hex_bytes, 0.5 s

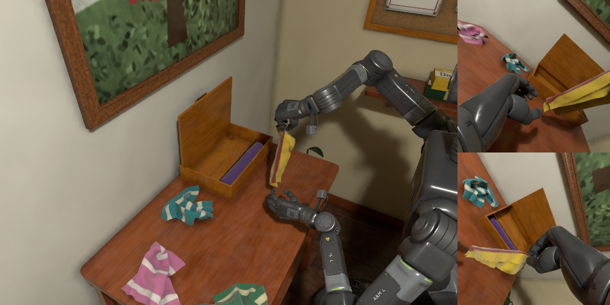R 196 660 976, 4 90 43, -94 -11 31, 0, tips 15 34 125, 21 49 125, 4 49 126, -12 47 122, -28 49 109. L 189 870 864, -10 26 96, 99 1 10, 27, tips 15 -27 124, 21 -68 126, 4 -69 126, -12 -69 121, -28 -71 109. Camera 982, 0 62 78, 100 0 0

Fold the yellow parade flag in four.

7FC7FB800800800800FFF8008008008008008008008008008008008008008008007818B28E2AED8A3728B5F800800800800800800800800800800800800800800800
